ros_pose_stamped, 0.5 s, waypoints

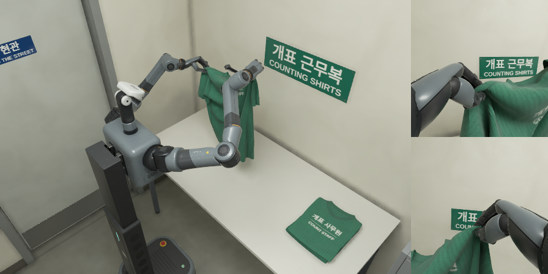R 685 -168 793, 53 54 -65, 83 -21 51, 0, tips 16 45 121, 24 56 125, 6 56 125, -13 50 121. L 667 164 663, 45 -63 -63, -87 -16 -46, 0, tips 18 -40 122, 24 -56 125, 6 -55 125, -13 -49 121. Base. Camera -460 -1176 1668, 48 59 -65, 75 -66 -4
right_pose: {position: {x: 0.6851, y: -0.1678, z: 0.7935}, orientation: {x: -0.657, y: -0.628, z: -0.418, w: 0.011}}
right_gripper: {position: 0.0000}
right_thumb: {thumb_x: 0.0164, thumb_y: 0.0448, thumb_z: 0.1211}
right_index: {index_x: 0.0243, index_y: 0.0565, index_z: 0.1251}
right_middle: {middle_x: 0.0056, middle_y: 0.0564, middle_z: 0.1246}
right_ring: {ring_x: -0.0128, ring_y: 0.0499, ring_z: 0.1212}
left_pose: {position: {x: 0.6673, y: 0.1640, z: 0.6634}, orientation: {x: 0.634, y: -0.643, z: 0.425, w: 0.065}}
left_gripper: {position: 0.0000}
left_thumb: {thumb_x: 0.0181, thumb_y: -0.0400, thumb_z: 0.1218}
left_index: {index_x: 0.0243, index_y: -0.0564, index_z: 0.1252}
left_middle: {middle_x: 0.0056, middle_y: -0.0549, middle_z: 0.1248}
left_ring: {ring_x: -0.0128, ring_y: -0.0494, ring_z: 0.1212}
base: {forward: 0.0000, left: 0.0000, turn_left: 0.000}

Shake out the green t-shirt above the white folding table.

right_pose: {position: {x: 0.6845, y: -0.1826, z: 0.7663}, orientation: {x: -0.624, y: -0.665, z: -0.407, w: -0.050}}
right_gripper: {position: 0.0003}
right_thumb: {thumb_x: 0.0206, thumb_y: 0.0659, thumb_z: 0.1108}
right_index: {index_x: 0.0234, index_y: 0.0398, index_z: 0.1175}
right_middle: {middle_x: 0.0056, middle_y: 0.0477, middle_z: 0.1203}
right_ring: {ring_x: -0.0130, ring_y: 0.0507, ring_z: 0.1212}
left_pose: {position: {x: 0.6784, y: 0.1857, z: 0.7308}, orientation: {x: 0.621, y: -0.669, z: 0.406, w: -0.042}}
left_thumb: {thumb_x: 0.0209, thumb_y: -0.0640, thumb_z: 0.1106}
left_index: {index_x: 0.0223, index_y: -0.0376, index_z: 0.1170}
left_middle: {middle_x: 0.0056, middle_y: -0.0452, middle_z: 0.1199}
left_ring: {ring_x: -0.0129, ring_y: -0.0491, ring_z: 0.1211}
